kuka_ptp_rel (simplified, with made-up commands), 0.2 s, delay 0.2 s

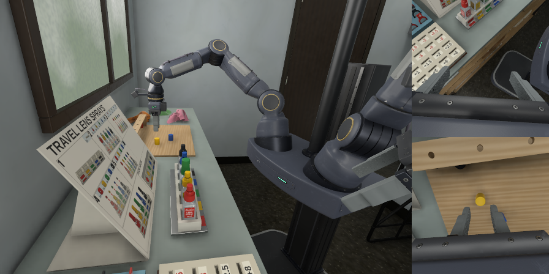R joints 39 41 36 78 -46 70 24, 526 -385 95, 0 -1 -100, -29 -96 1, 36. L joints 49 -3 8 107 21 74 -112, 337 351 234, 27 -52 -81, -89 -46 0, 110. Torso joints 529. Base. Camera 678 508 410, -38 -85 -37, -92 39 6

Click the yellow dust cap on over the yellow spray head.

R: PTP_REL {A1 0.36, A2 1.98, A3 -1.31, A4 1.12, A5 -1.05, A6 -3.21, A7 0.38}
